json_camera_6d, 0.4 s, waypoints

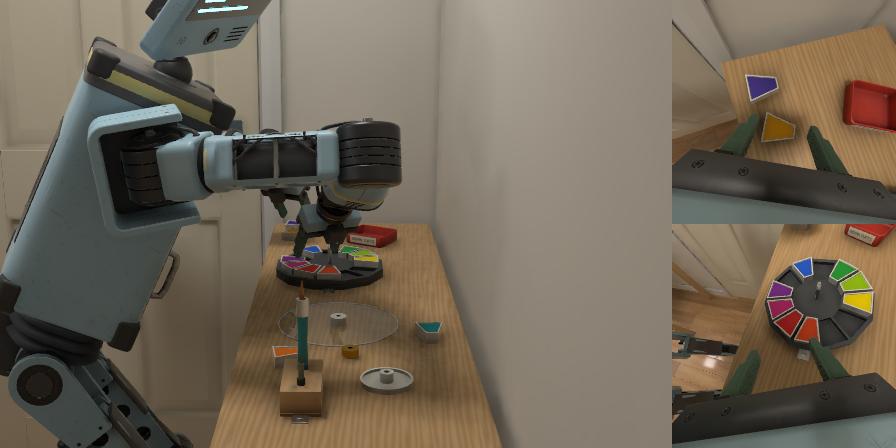R -39 48 1856, -26 59 76, 91 -11 40, 68. L -95 -24 2254, 28 70 66, 85 14 -51, 68. Base. Camera 621, 0 -97 -26
{"right": {"position": [-0.039, 0.048, 1.856], "rotation": [-0.325, -0.797, 0.510, 0.909, -0.115, 0.400], "gripper": 0.068}, "left": {"position": [-0.095, -0.024, 2.254], "rotation": [0.446, -0.704, 0.553, 0.850, 0.139, -0.508], "gripper": 0.068}, "base": [0.000, 0.000, 0.000]}

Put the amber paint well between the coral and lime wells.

{"right": {"position": [-0.039, 0.047, 1.856], "rotation": [-0.325, -0.797, 0.510, 0.909, -0.115, 0.400], "gripper": 0.068}, "left": {"position": [-0.097, 0.013, 2.264], "rotation": [0.425, -0.702, 0.571, 0.867, 0.135, -0.480], "gripper": 0.068}, "base": [0.000, 0.000, 0.000]}
